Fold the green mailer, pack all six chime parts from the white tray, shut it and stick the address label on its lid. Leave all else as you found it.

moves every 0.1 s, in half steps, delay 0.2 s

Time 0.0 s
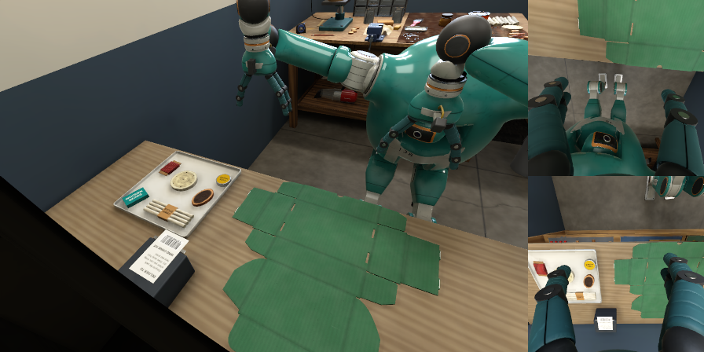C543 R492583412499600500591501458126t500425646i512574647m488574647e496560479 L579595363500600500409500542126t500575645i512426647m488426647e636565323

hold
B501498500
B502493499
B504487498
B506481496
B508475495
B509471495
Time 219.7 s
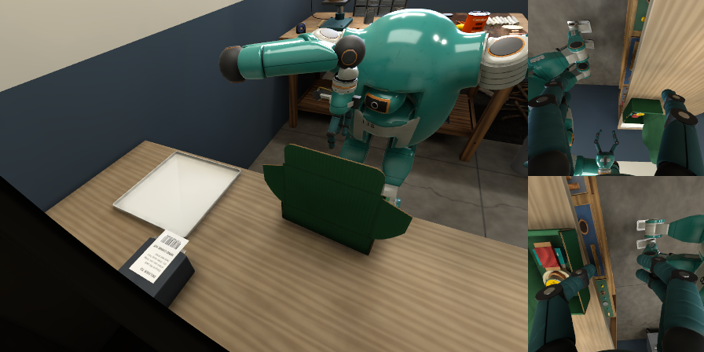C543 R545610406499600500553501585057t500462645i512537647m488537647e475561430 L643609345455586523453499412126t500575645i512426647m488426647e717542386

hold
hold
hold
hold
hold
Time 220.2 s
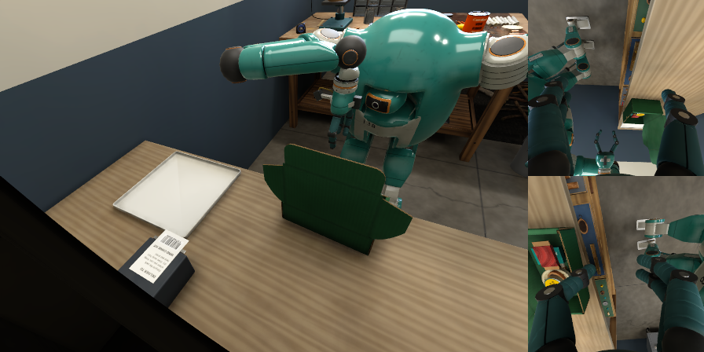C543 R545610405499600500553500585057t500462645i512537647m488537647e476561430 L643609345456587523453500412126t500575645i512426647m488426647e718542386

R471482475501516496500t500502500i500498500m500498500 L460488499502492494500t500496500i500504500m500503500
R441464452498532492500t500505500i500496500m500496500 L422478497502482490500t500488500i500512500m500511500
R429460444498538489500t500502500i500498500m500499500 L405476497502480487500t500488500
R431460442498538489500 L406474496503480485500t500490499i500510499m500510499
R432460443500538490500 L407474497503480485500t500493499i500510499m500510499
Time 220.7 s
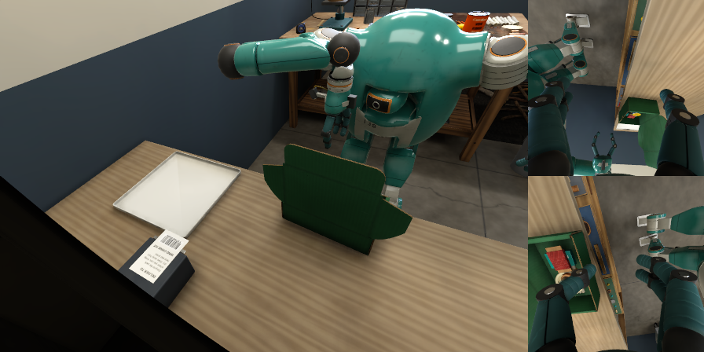C543 R539607400502600500563499578055t500464646i512536647m488535647e473560436 L634607345458588521459502409123t500571646i512431647m488430647e715544380

R432460443500538490500t500499500 L409476495502480487500t500494500i500511500m500510500
R431460445498538492500 L407476497502480487500t500494500i500512500m500512500e425526419
R431460445498536492500 L407474497502478487500t500494500i500512500m500512500e412516424
R432460443497536491500 L407474497502478487500t500493500i500512500m500511500e401508432
R437462447498536492500 L409476495502480487500t500492500i500512500m500512500e397504441
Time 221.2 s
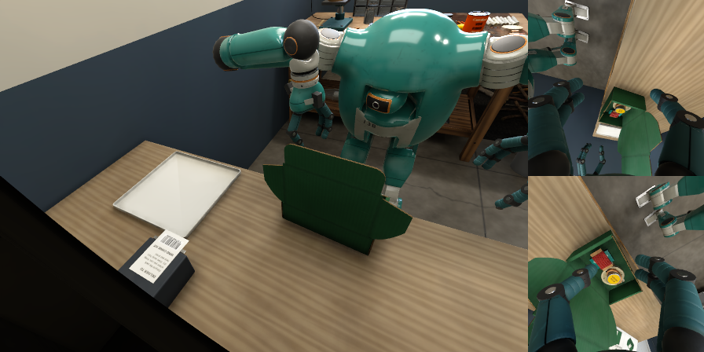C543 R520595385512599497586491551053t500464646i512535647m488535647e470557444 L609600344467593516477509403093t500558645i512448647m488447647e699552357

R461476468499522494500 L409474495502480487500t500492500i500510500m500511500e395496451
R488494489 L407476497502480487500t500491500i500505500m500505500
L407476497502480487500t500491500i500504500m500504500
R502502501499500502500 L409476495502480487500t500491500i500502500
L406474496502480487500t500499500i500504500m500505500
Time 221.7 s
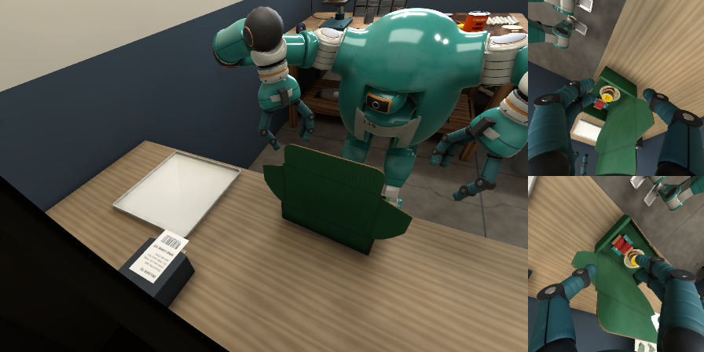C543 R507588374518598492594485529053t500464645i512535647m488535647e470556444 L583593343476596513498513401066t500547645i512463647m488463647e670552342

L413476496501480488500t500488498i500512498m500512498
L448486498500488493500t500497500i500502500m500502500
Lt500485498i500508499m500508499
Lt500502501i500494501m500494501
R500498500
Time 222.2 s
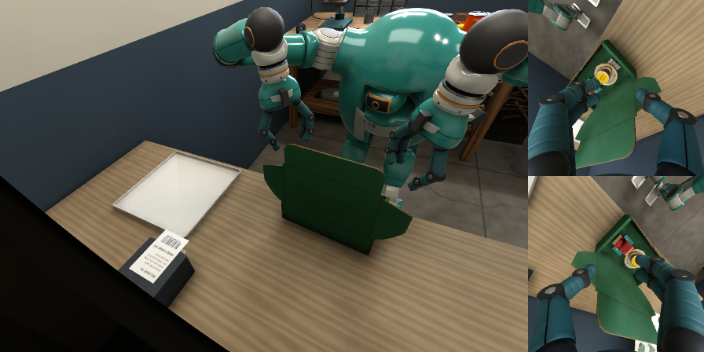C543 R507588375517598492595486529053t500464645i512535647m488535647e470556444 L561587342486598512516514402047t500535645i512471646m488470646e642548340

Lt500506501
L497500501
R490502483 L490500483
R471502453500502500500 L474502450
R465512442 L466512437500502500500
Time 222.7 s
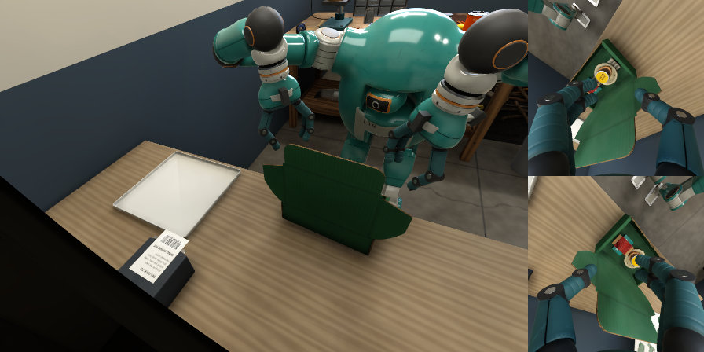C543 R507588374517598492595486529053t500464645i512535647m488535647e470556443 L561587342485598511516514402053t500536645i512466647m488465647e641548340

R469526450500502500500 L472526449
R480536469499504502500 L481536467500498500500
R490538486499510502500 L490540483500492500500
R499532494504530501500 L495532497499472497500
R504518501509558501500 L499518504502442494500
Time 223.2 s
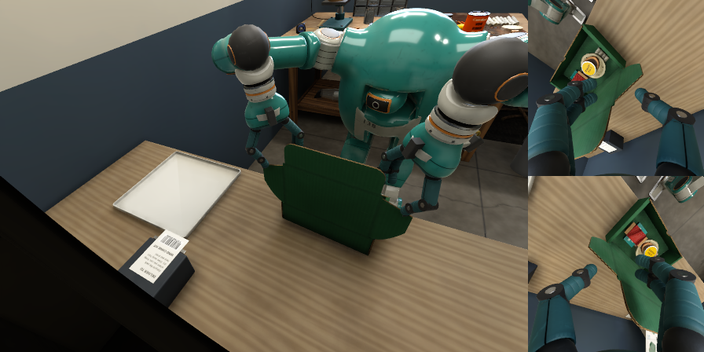C543 R500593363517598492595486527053t500464645i512535647m488535647e473558436 L554592330486598512516515402053t500536645i512466647m488465647e634551341

R511506505510574500500 L503506509506426492500
R515500510511576495500e498498503 L501500516508424491500e508484503
R519498511508574488500e493490517 L498498523512426496500
R525494510504570481500 L497496529518428505500
R526492508494554469500 L495492528526446518500
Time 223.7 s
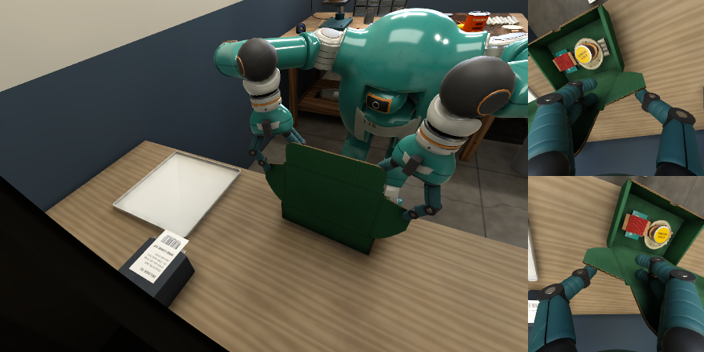C543 R502598363514599491595485475054t500464646i512535647m488535647e472559437 L554596331486599509563515424054t500536645i512466647m488465647e635551341

R524492507482528456500 L496492524533472537500
R517492507470506445500 L498494520535494551500t500497500
R510494507461494441500t500503500 L503494514535506558500t500496500
R502496508455490439500t500503500i500499500m500499500 L505496506535510566500
R494498508451490434500t500507499i500495499m500495499 L508498498538510572500t500495500
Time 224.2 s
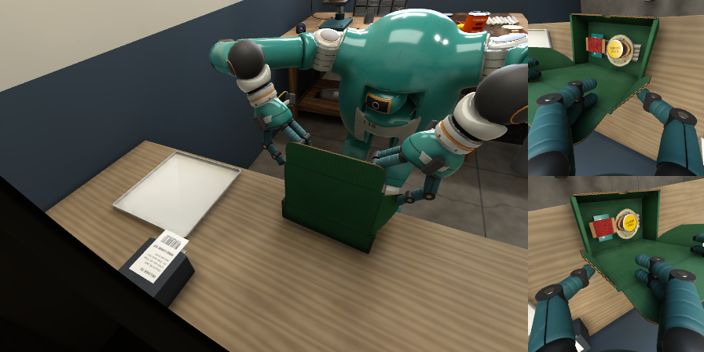C543 R508596365540588473569452446056t500461646i512535647m488535647e467562451 L553595338458588525578548461056t500539646i512466647m488465647e649557338

R490500508452494433500t500502500i500501500m500499500 L512500494539506573500
R485502507453498434500t500502500i500501500m500501500 L513502492539502571500
R484504506458500434500 L513506492539500566500
R483506507464502436500t500502500 L512508489541498560500
R485508504482504441500 L509508487546496542500t500497499
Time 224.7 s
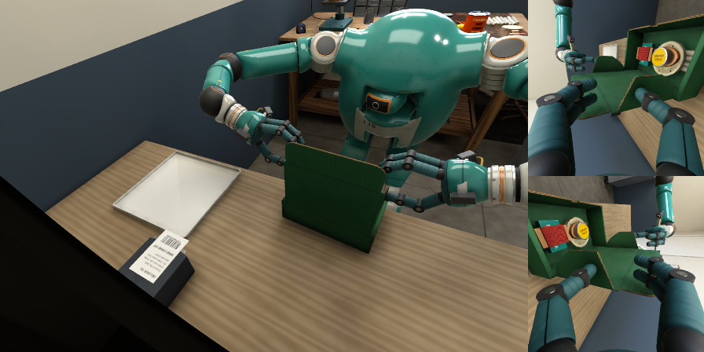C543 R507594367580533449527405482053t500463646i512534646m488533646e464579471 L555592338420533550529594483054t500536646i512465647m488465647e669584341

R488508499510506446500 L504510488552494516500
R491508492534508451500t500502500 L496508488557492491500
R494510488552506456500 L491508489562492470500
R495510487563504461500 L490510490565492460500t500500501
R496510485568504465500 L490510490562494456500t500501501
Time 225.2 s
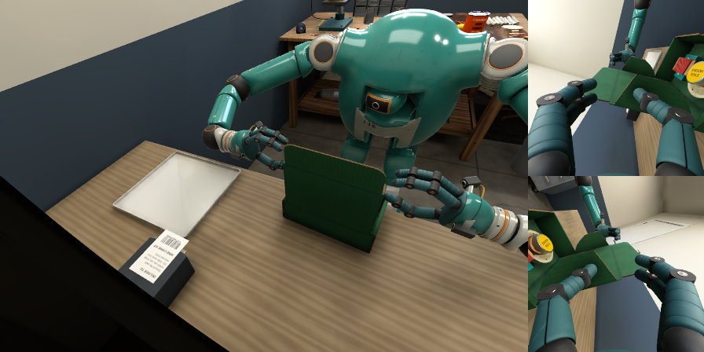C543 R503595367580488441475405485053t500464646i512535647m488535646e467597475 L557593334413488548503596529051t500534645i512465647m488465647e671603347

R497512486570506469500 L490512490559494451500t500503501
R500514490573504472500t500499500 L490514493556496447500
R500516490572502477500 L492518494553496444500t500504501
R500516490572502480500t500498500 L490518493550496442500t500504500e482416480
R498514492559502485500 L495514494539498454500e477428484
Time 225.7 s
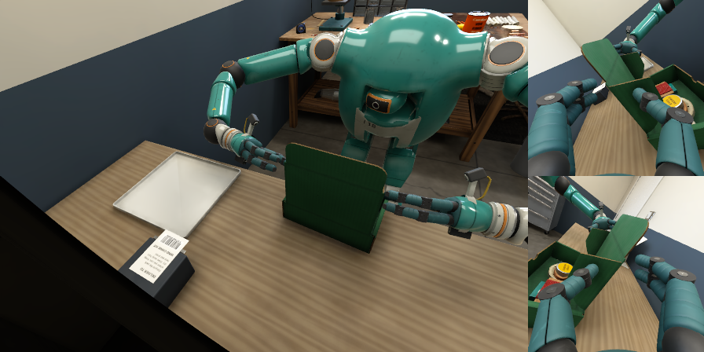C543 R501598364575504434446445436051t500466645i512535647m488535646e464584476 L554597331408504539535555576051t500533645i512465647m488465647e674590344

R501508496529502493500 L498506496518498478500t500503500e486462493
R501502498t500499500
Rt500499500
hold
Lt500500501
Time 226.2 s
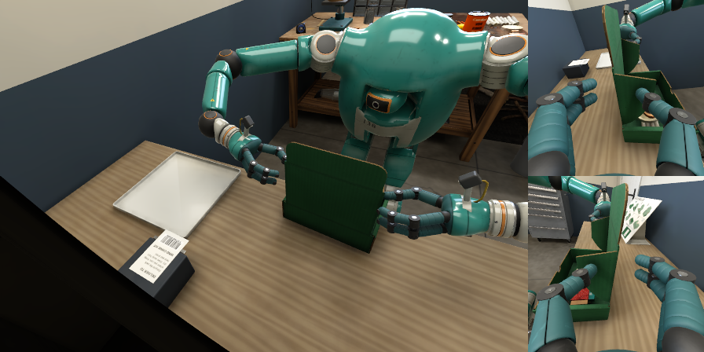C543 R501601362575522438441481422053t500464645i512535647m488535646e464575472 L553600330412522541546520587055t500537645i512465647m488465647e670576341

R507502497502496501500t500504500i500495500m500495500 L494502505499504497500t500495500i500505500m500505500
R516506494507488505500 L486506513500512493500e470482491
R524508490508484506500t500505500i500495500 L480508518500516490500t500495500i500505500m500505500e461476490
R526506487508486506500t500504500i500495500m500495500 L479506517498514492500t500495500i500505500m500506500e462480491
R525504485505492503500t500504500i500495500m500495500 L477506516499508494500t500495500i500505500m500506500e470486494
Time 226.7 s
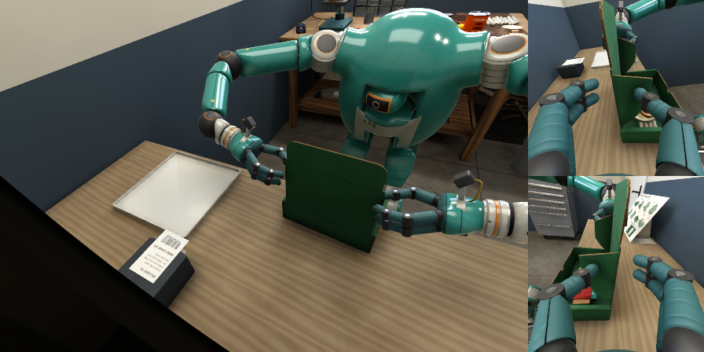C543 R503602362578526443446482418047t500467645i512531647m488531646e464575469 L551601332415525547551518584048t500533646i512469647m488469647e667574340

R521502483t500499500i500495500m500495500 L475502512499504497500t500495500i500505500m500506500e472490495
R519500484500500500500i500495500m500495500 L476500510t500501500i500505500m500506500e478492497
R514500487i500495500m500495500 L483500507i500505500m500506500e487492498
R508500491i500495500m500495500 L488500504i500506500m500506500e493494500
R506500492i500495500m500495500 L490500500i500500499m500506500e493492500
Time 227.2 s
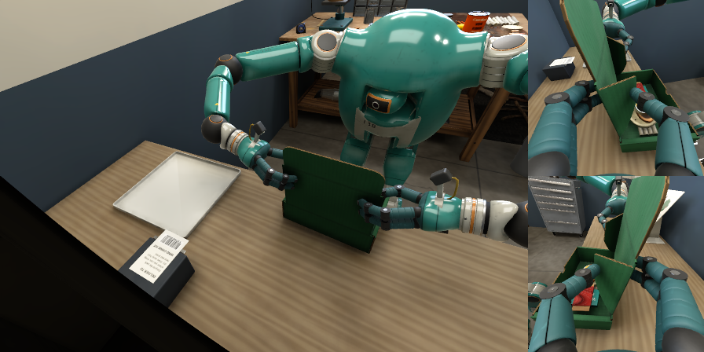C543 R509603358581529449451483414039t500468645i512524647m488525646e464576462 L546602336419529552557516580036t500529645i512475647m488477647e659571338

R502500494i500495500m500495500e501490491 L493500500i500499500m500506500e491488499
R499500494i500495500m500495500e500486493 L496500499m500506500e494490501
R498500496500500500500i500501500m500495500e500490493 L498500496i500499500m500506500e497494501
R499500497t500500501m500495500e501494496 L498500496m500503500e496492499
R499500497i500501499m500495500e499494497 Lt500493499i500505499m500504498e497494501
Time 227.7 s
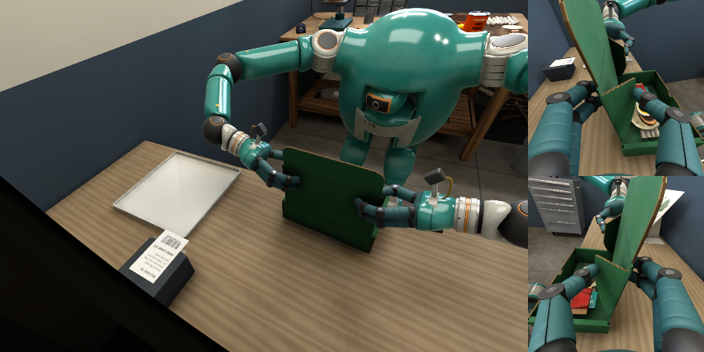C543 R510603356581529448451483414034t500467645i512519647m488518646e465574460 L544602336419529551557517580034t500531645i512476647m488484647e657568338

Rm500495500
Rm500495500 Lt500492499i500505499m500504498
Rt500507498i500496499m500496498 Lt500493498i500505499m500506498
Rm500497498 Lt500493498i500505499m500507498
Rt500508498i500496499m500496498 Lt500493498i500506498m500508497
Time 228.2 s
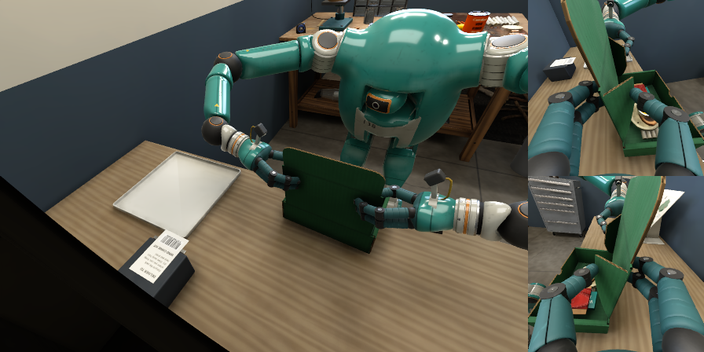C543 R509603356581529449451483414032t500467646i512520646m488512647e465573459 L543602335419529551557517580026t500527645i512480646m488487646e656567338

Rt500507499i500496499m500495498 Lt500493498i500506498m500508497
Rt500506499i500496499m500494498 Lt500493498i500506498m500509497
Rt500507499i500495499m500494498 Lt500493499i500506499
Rt500507499i500495499m500493498 Lt500493499i500506499m500508498
Rt500508499i500495499m500493498 Lt500492498i500506499m500509497
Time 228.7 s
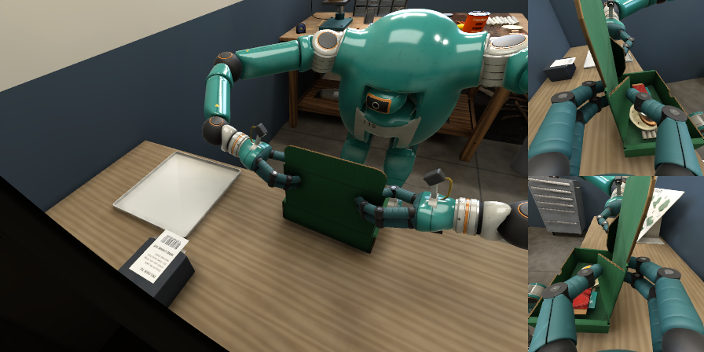C543 R510603356581529449451483414022t500473645i512515645m488510646e465573459 L543602335419528551557517581017t500522644i512485645m488491645e656567338

Rt500508498i500494499m500492498 Lt500491498i500507499m500510497
Rt500509498i500494499m500491498 Lt500491497i500507498m500511496
Rt500509497i500494498m500491497 Lt500491497i500507498m500511496
Rt500509497i500494498m500491496 Lt500491497i500507498m500511496
Rt500509497i500493498m500490496 Lt500490497i500507498m500511496
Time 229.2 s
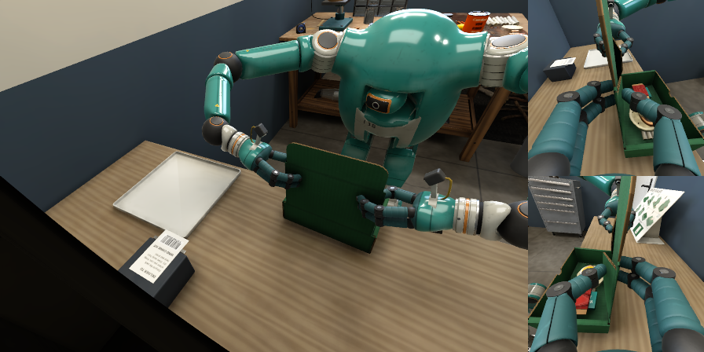C543 R510603356581529448451483414008t500480644i512508644m488504645e465573459 L543601335419528551557517581004t500516643i512492644m488497645e656567338

Rt500508498i500493498m500489496 Lt500488496m500512495
Rt500508498i500493498m500489496 Lt500486495i500508497m500513494
Rt500510497i500492498m500488495 Lt500485494i500509497m500514494
R499500502t500505498i500496498m500494497 L501502498t500493497i500505498m500507497
R498500503t500500499i500501500m500500499 L502502497t500501500i500500499m500500499
R495500504t500498499i500502499m500502499 L503502495t500502500i500498500m500498500
R492500504t500497500i500503500m500503500 L506502495t500502500i500497500m500497500
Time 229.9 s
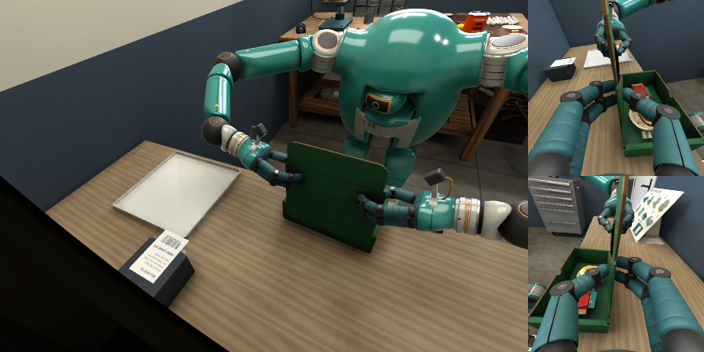C543 R510603356581529448451483414003t500483644i512505644m488502645e465573459 L544601335419528551557517580003t500516644i512493645m488497646e656567338

R490500508t500497500i500504500m500503500 L512500494t500503500i500495500m500496500
R485500514t500495500i500510500m500510500 L517498493t500507500i500489501m500488500
R476500520t500493501i500512501m500517500 L527498489t500508500i500487501m500482500
R467500526t500492501i500513501m500519499 L537500485t500508500m500484500
R460500530t500493502m500512501 L546500476t500507501i500495501m500491501
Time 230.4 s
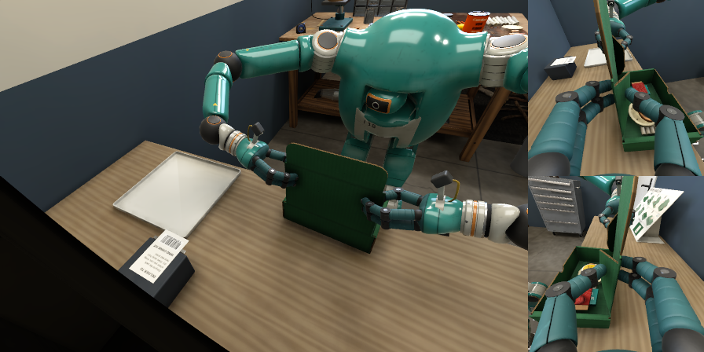C543 R507603358581529448451484414016t500477644i512512645m488509646e464573461 L546602334419529551557517581015t500522645i512487645m488492646e658567338

R453500533t500502501i500503501m500504501 L551500472t500501501m500498501
R463498525t500503501i500499501m500498501 L540500477t500496501
R482500512t500505500 Lt500493500m500501500
Rt500501500i500500501m500499500 L503500499
Rt500509497i500493498m500493498
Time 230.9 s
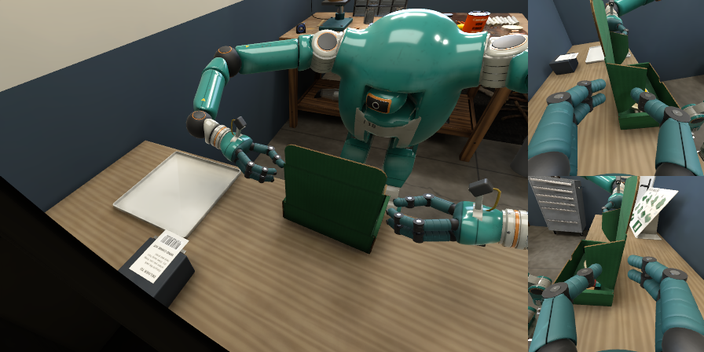C543 R497603366581529448451484414034t500472645i512524646m488524647e464571468 L558602328419529551557517581034t500529646i512478646m488478647e665567339

Rt500503500i500499500m500499500
Rt500507498i500494498m500495499
R502488501488492514500t500498501i500502501m500503501 L500508493489502509500t500508500i500491500m500491500
R502464504467476540500 L501520481468506529500t500517500i500483500m500483500
R501448506452466559500 L501528474455508544500t500519500i500480500m500480500
